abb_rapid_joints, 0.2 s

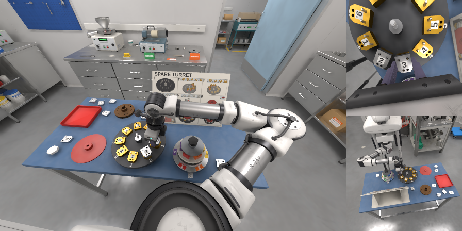R joints 50 97 -80 140 -79 84 7, 531 138 83, 1 13 -99, 99 -11 0, 38. Torso joints 612. Base. Head 8 46. Camera 250 12 554, 69 10 -72, 14 -99 0
MoveAbsJ [50.1,96.5,-80.2,139.8,-79.2,83.5,6.9], vmax, fine, tool0;
g_MoveTo 37.8;
Set_torso [611.7];
Set_base [0.0,0.0,0.0];
Set_head [8.2,46.0];

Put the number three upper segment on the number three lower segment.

MoveAbsJ [50.1,96.3,-81.1,140.0,-80.1,83.2,7.0], vmax, fine, tool0;
g_MoveTo 27.8;
Set_base [-0.2,0.2,0.0];
